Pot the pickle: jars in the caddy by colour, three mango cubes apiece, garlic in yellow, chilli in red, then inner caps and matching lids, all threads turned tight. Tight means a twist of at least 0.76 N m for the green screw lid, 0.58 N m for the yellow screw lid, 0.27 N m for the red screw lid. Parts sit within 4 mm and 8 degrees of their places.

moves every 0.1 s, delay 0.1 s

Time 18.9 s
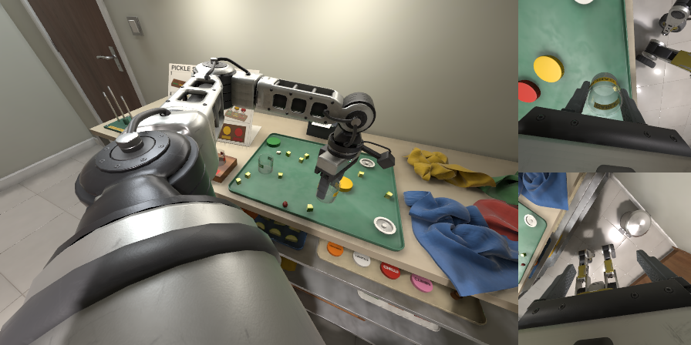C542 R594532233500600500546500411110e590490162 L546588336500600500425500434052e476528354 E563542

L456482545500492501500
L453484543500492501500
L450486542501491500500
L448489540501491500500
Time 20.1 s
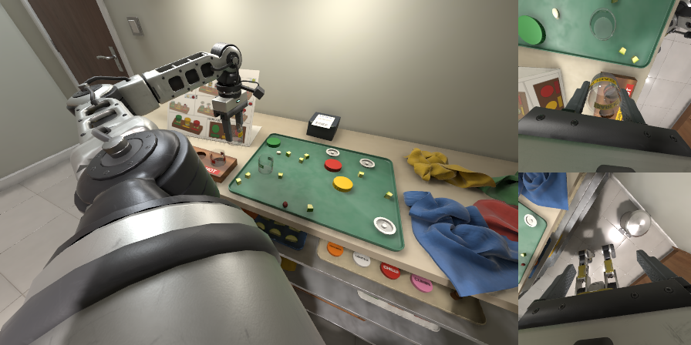C542 R594532233500600500546500411110e590490162 L478575382500600500455500410052e427535334 E563542

L438514513500492500500e483507480
L444523509501493501500e485506481
L453531506501494501500e488507483
L471530502500495501500
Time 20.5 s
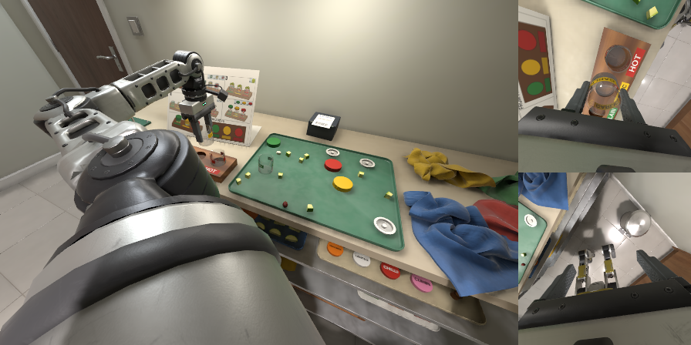C542 R594532233500600500546500411110e590490162 L453582388501600500466500406052e420537325 E563542

L488523500500497500500
L498512500
hold
hold
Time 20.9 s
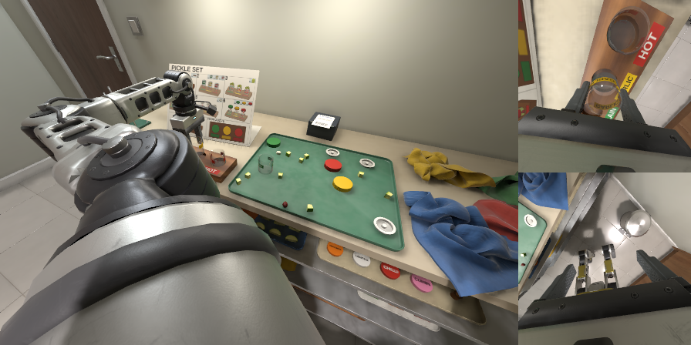C542 R594532233500600500546500411110e590490162 L444592388500600500470500404052e418539322 E563542

hold
hold
L500500500
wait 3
L500505500
L500510500
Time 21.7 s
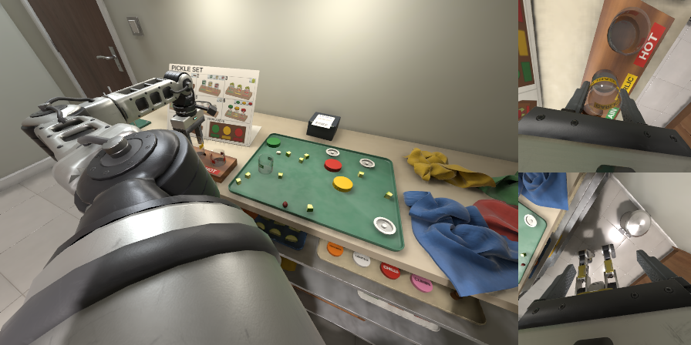C542 R594532233500600500546500411110e590490162 L445592389500600500470500405052e418539322 E563542

L500512500
L501512500
L501511500
L500509500
